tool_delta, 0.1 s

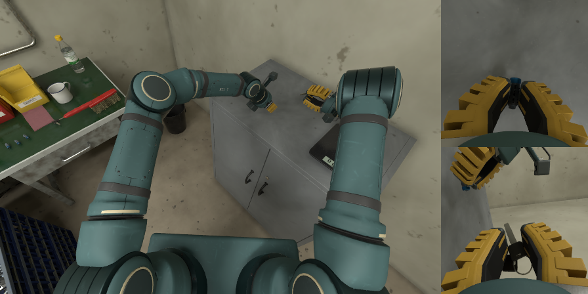R 330 507 574, -76 4 65, -5 -100 0, 17. L 201 585 600, 57 76 30, 49 -3 -87, 11. Camera 642, 0 83 56, 100 0 0

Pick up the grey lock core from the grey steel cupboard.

R518488509500501500495 L502506493488507512499
